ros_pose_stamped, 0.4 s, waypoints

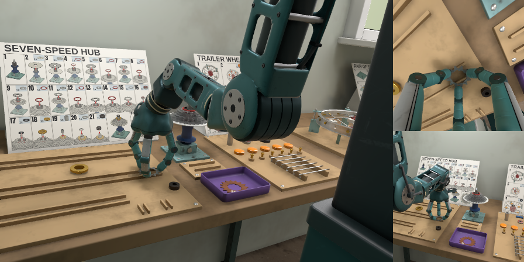R 456 -1 22, 0 0 -100, -92 -39 0, 38, tips 0 -27 152, 24 14 152, -24 14 151. Base. Camera -198 317 367, 79 -53 -32, -52 -84 11
pose: {position: {x: 0.4560, y: -0.0008, z: 0.0222}, orientation: {x: 0.834, y: -0.552, z: 0.003, w: 0.000}}
gripper: {position: 0.0375}
thumb: {thumb_x: 0.0000, thumb_y: -0.0266, thumb_z: 0.1515}
index: {index_x: 0.0236, index_y: 0.0136, index_z: 0.1515}
middle: {middle_x: -0.0238, middle_y: 0.0137, middle_z: 0.1514}
base: {forward: 0.0000, left: 0.0000, turn_left: 0.000}

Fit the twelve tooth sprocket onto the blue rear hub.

pose: {position: {x: 0.4559, y: -0.0008, z: 0.0294}, orientation: {x: 0.834, y: -0.552, z: 0.002, w: 0.001}}
gripper: {position: 0.0210}
thumb: {thumb_x: 0.0000, thumb_y: -0.0187, thumb_z: 0.1491}
index: {index_x: 0.0129, index_y: 0.0075, index_z: 0.1478}
middle: {middle_x: -0.0131, middle_y: 0.0077, middle_z: 0.1476}
